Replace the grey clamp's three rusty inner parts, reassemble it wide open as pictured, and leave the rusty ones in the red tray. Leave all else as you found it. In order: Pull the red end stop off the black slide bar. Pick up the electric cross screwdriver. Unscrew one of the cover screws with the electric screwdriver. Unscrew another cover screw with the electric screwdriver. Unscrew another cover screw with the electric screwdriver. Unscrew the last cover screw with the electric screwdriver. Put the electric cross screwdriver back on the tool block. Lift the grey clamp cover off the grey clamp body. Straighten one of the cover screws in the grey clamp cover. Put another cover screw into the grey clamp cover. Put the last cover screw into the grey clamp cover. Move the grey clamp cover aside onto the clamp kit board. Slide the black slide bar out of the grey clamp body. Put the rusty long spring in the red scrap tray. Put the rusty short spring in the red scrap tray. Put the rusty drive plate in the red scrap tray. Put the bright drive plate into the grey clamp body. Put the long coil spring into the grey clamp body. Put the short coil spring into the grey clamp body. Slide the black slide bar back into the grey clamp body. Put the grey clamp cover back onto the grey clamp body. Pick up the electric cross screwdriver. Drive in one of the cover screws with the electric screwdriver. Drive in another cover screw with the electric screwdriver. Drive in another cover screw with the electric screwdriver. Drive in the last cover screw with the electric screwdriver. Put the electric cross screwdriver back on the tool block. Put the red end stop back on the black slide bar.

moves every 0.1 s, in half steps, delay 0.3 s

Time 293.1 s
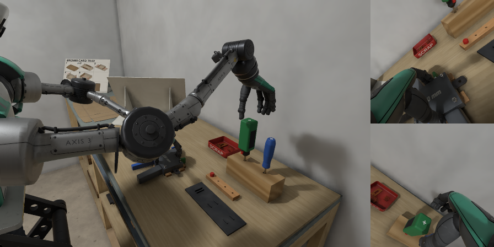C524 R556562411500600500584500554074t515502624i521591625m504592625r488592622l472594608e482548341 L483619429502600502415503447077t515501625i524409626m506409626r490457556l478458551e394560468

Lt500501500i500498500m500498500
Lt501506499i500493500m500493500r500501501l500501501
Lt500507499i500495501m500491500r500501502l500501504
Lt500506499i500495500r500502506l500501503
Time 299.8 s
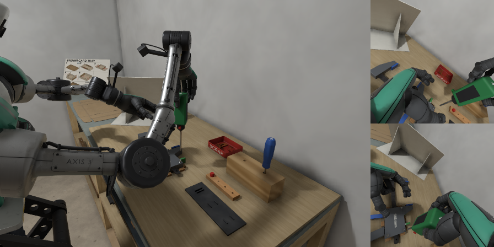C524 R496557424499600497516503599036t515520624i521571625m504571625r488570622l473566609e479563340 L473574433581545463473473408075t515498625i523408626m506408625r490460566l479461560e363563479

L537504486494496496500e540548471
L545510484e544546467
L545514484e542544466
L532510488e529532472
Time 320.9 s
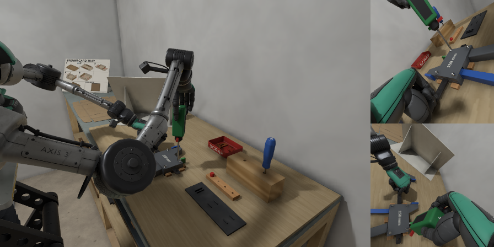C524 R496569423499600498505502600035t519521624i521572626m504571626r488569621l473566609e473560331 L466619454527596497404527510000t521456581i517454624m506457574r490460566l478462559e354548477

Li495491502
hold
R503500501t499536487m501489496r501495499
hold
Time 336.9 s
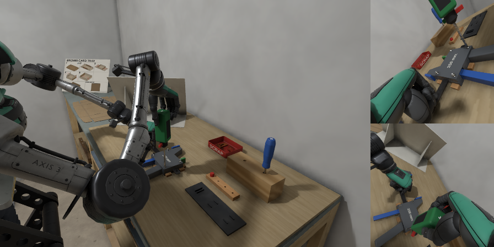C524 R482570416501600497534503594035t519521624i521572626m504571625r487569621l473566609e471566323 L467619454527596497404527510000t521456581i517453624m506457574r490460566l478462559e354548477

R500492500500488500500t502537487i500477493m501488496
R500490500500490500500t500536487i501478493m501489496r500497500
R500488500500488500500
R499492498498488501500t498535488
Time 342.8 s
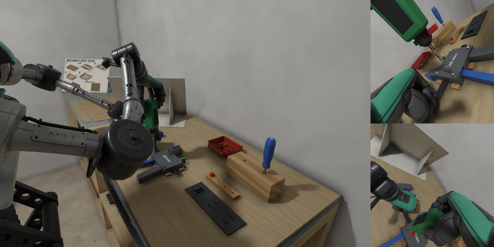C524 R469568437504600496544501590036t515520624i520571625m504571625r488570621l473566609e471556342 L467619454528596497404528510000t521456581i517450625m506457574r490460566l478462559e354548477

R502524499
R501526502
R502524505t501539486i500478493m500487496r501495499
R503524501t504540485m500488496r500496499
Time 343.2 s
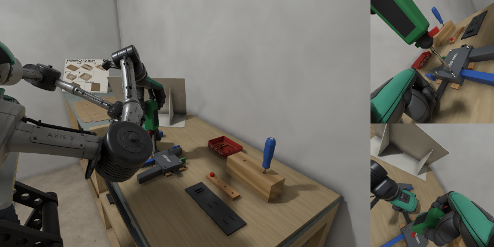C524 R469569438505600497544500590036t515520624i520571625m504571625r487570621l473566609e471557342 L467619454528596498404528510000t521456581i517449625m506457574r490460566l478462559e354548477

R503524497
R506524493
R508524494
R510524498
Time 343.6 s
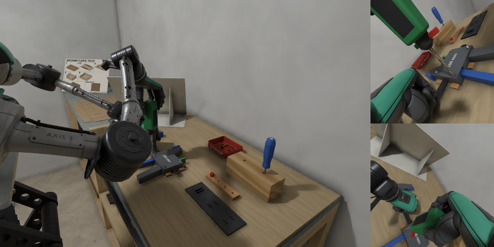C524 R468569438505600497544500590035t514520624i521571625m504571625r488571621l473566609e470557342 L467619454528596498404528510000t521456581i517449625m506457574r490460566l478462559e354548477

R510522502 Li499498500
R507522506
R505522506
R502522504
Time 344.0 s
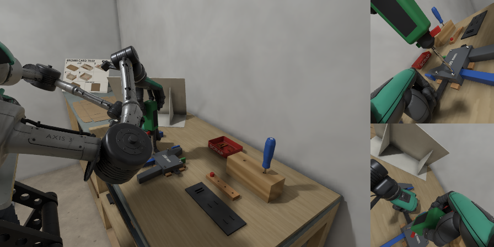C524 R469570437505600497544500590035t515520624i521571625m504571625r487571621l473566609e471558341 L467619454528596498404528510000t521456581i517449625m506457574r490460566l478462559e354548477

R498522501
R500522500
R504520498
R505520498
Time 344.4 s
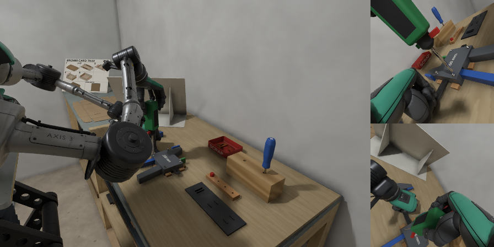C524 R469570438505600497544501590035t515521624i521571625m504571625r487571621l473566609e470557342 L467619454528596498404528510000t521456581i517449625m506457574r490460566l478462559e354548477

R505520498
hold
hold
hold
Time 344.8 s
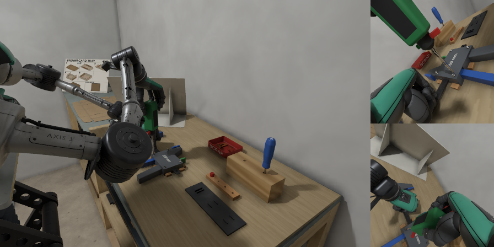C524 R469570438505600497544501590035t515521624i521571625m504571625r487571621l473566609e470558342 L467619454528596498404528510000t521456581i517449625m506457574r490460566l478462559e354548477

hold
hold
hold
Li499498500
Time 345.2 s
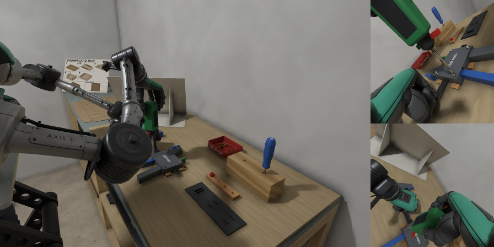C524 R469570438505600497544500590035t515521624i521571625m504571625r487571621l473566609e470558342 L467619454528596498404528510000t521456581i517449625m506457574r490460566l478462559e354548477

hold
hold
hold
hold
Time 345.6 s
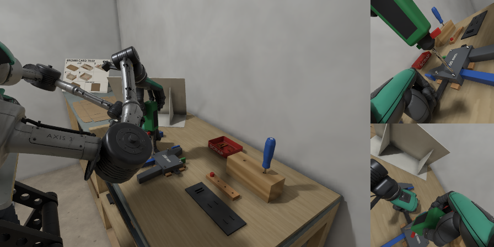C524 R469570438505600497544501590035t515521624i521571625m504571625r487571621l473566609e470558342 L467619454528596498404528510000t521456581i517449625m506457574r490460566l478462559e354548477

hold
hold
hold
hold
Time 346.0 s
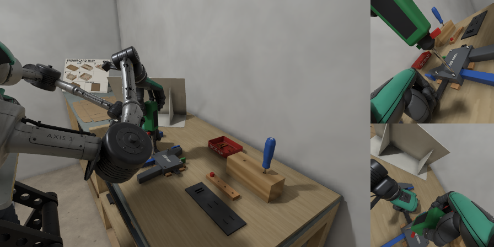C524 R469570438505600497544501590035t515521624i521571625m504571625r487571621l473566609e470558342 L467619454528596498404528510000t521456581i517449625m506457574r490460566l478462559e354548477

hold
hold
hold
hold
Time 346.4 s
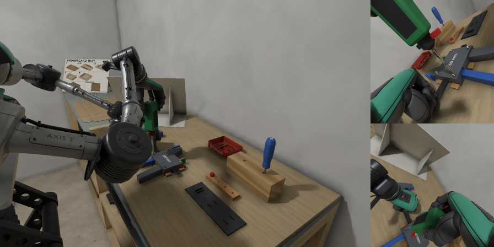C524 R469570438505600497544501590035t515521624i521571625m504571625r487571621l473566609e470558342 L467619454528596498404528510000t521456581i517449625m506457574r490460566l478462559e354548477

hold
Li499499500
hold
hold
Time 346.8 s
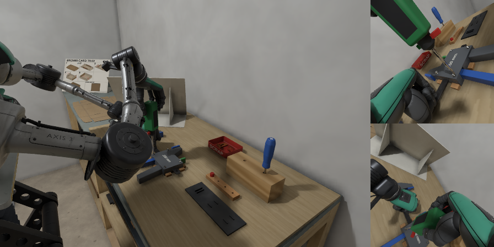C524 R469570438505600497544501590035t515521624i521571625m504571625r487571621l473566609e470558342 L467619454528596498404528510000t521456581i517449625m506457574r490460566l478462559e354548477

hold
R504516500
R504512500
hold
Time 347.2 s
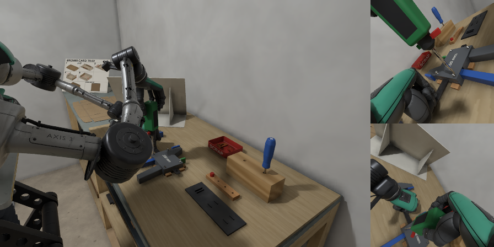C524 R469570438505600497544501590035t515521624i521571625m504571625r487571621l473566609e470558342 L467619454528596498404528510000t521456581i517449625m506457574r490460566l478462559e354548477

hold
hold
hold
hold
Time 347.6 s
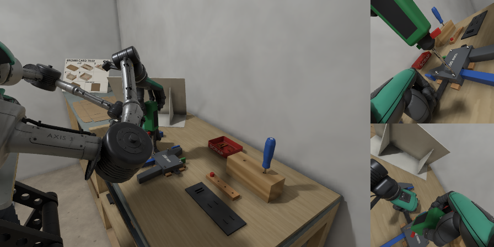C524 R469570438505600497544501590035t515521624i521571625m504571625r487571621l473566609e470558342 L467619454528596498404528510000t521456581i517450625m506457574r490460566l478462559e354548477

hold
hold
Li499498500
hold
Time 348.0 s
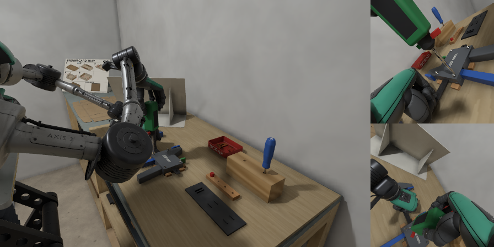C524 R469570438505600497544501590035t515521624i521571625m504571625r487571621l473566609e470558342 L467619454528596498404528510000t521456581i517450625m506457574r490460566l478462559e354548477

hold
hold
hold
hold
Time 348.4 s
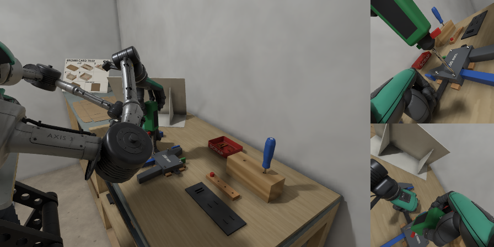C524 R469570438505600497544501590035t515521624i521571625m504571625r487571621l473566609e470558342 L467619454528596498404528510000t521456581i517450625m506457574r490460566l478462559e354548477

Li499497500
hold
hold
hold
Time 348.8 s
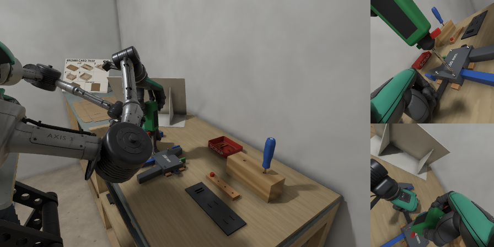C524 R469570438505600497544501590035t515521624i521571625m504571625r487571621l473566609e470558342 L467619454528596498404528510000t521456581i517450625m506457574r490460566l478462559e354548477

hold
hold
hold
hold
